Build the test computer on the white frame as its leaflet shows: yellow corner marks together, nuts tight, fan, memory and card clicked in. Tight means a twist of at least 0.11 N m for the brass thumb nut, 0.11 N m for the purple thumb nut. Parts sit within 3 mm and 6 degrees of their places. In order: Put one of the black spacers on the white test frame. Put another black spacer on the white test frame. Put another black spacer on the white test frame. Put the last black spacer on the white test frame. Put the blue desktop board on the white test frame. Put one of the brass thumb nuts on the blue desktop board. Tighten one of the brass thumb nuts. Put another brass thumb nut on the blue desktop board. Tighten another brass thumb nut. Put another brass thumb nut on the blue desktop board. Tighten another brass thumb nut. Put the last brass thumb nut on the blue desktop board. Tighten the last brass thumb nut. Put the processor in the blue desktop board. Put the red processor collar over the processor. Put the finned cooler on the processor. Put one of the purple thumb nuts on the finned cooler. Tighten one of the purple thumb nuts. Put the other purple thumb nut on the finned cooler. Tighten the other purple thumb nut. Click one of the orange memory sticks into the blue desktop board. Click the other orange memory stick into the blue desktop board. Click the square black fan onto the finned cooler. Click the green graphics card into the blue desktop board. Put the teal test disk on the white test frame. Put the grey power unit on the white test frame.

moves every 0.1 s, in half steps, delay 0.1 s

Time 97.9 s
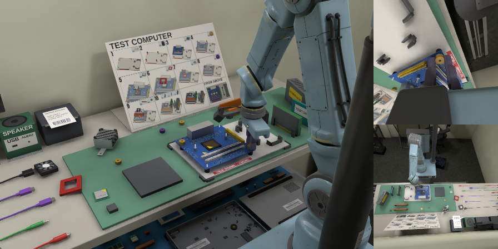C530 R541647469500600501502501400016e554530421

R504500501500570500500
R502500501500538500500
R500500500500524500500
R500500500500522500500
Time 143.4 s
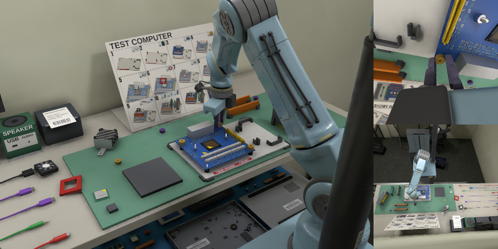C530 R522647501501600501447501415022e529545437

R497502503500444500500
R493500502500418500500
R491498502500400500500
R490500499500394500500
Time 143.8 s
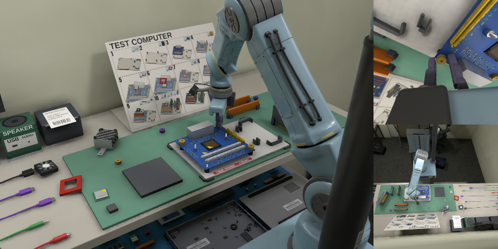C530 R521647502501600501494501400023e534544440

R490500497500392500500
R491500496500392500500
R491500494500394500500
R494500492500392500500
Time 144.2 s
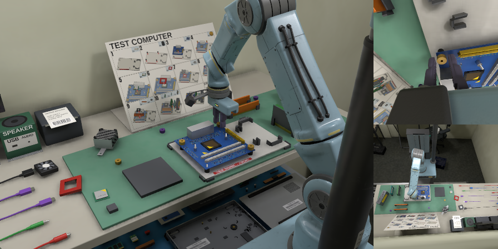C530 R519648502500600501570500428023e541543442

R496500491500392500500
R499500489500390500500e538496512
R499500489500392500500e538496512
R503500490500394500500
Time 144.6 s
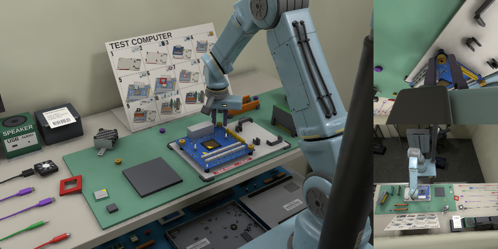C530 R518648499500600500600500503023e548542445

R503500490500390500500
R506500491500394500500
R508500492500394500500
R508500494500394500500
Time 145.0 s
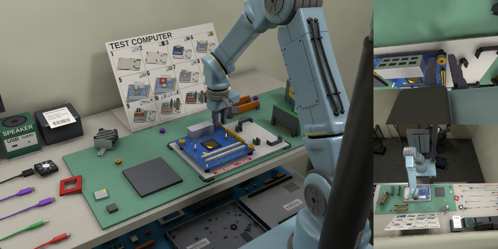C530 R519648498500600500572500569023e554541446

R509500496500392500500
R511500499500392500500
R512500501500392500500
R510500503500392500500
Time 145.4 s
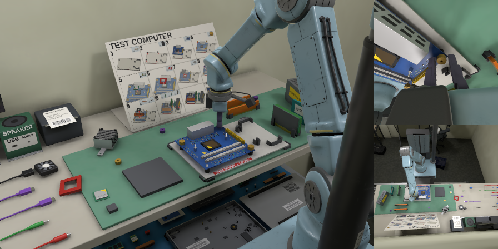C530 R521647497500600500487500599023e562542450

R509500504500392500500
R509500506500394500500
R506500508500394500500
R506500510500392500500e539518527
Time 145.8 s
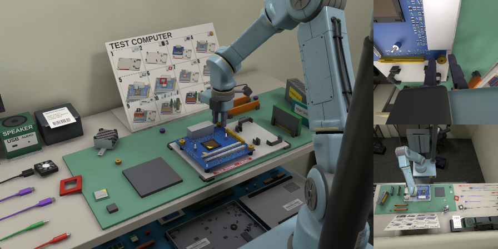C530 R523647498500600500419500558023e570544454

R503500511498392499500
R500502508498410499500
R497502505499432502488
R497500503499462502500
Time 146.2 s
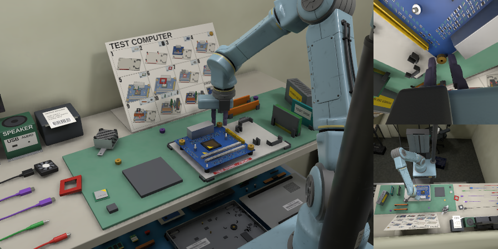C530 R524648499500600500400500494023e575547458

R498500501500494500500
R499500498500528500500
R501500496500556500500
R502500494500582500500
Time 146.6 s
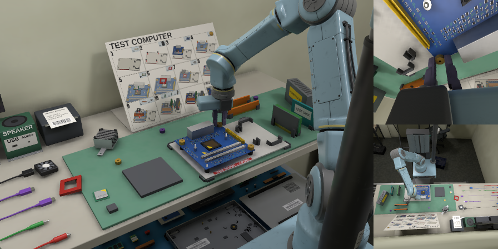C530 R523648499499600500400499492016e575547458

R500500492500600500493
R498500491501608498500
R496500493499608498500
R495500495500608500500
